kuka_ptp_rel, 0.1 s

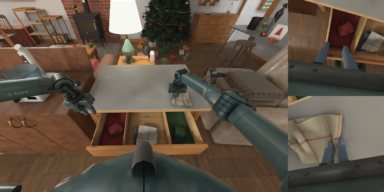R joints 66 15 -69 35 60 -72 22, 644 -219 777, 14 -3 -99, 4 100 -3, 11. L joints 94 62 -111 109 -94 65 48, 439 280 871, 9 -10 -99, 1 -100 10, 34. Torso joints 390. Base. Head 0 45. Camera 111 0 1320, 71 0 -71, 0 -100 0

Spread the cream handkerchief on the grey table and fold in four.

R: PTP_REL {A1 0.07, A2 0.26, A3 0.02, A4 0.56, A5 -0.02, A6 -0.30, A7 0.23}
R: GRIP(6.0)
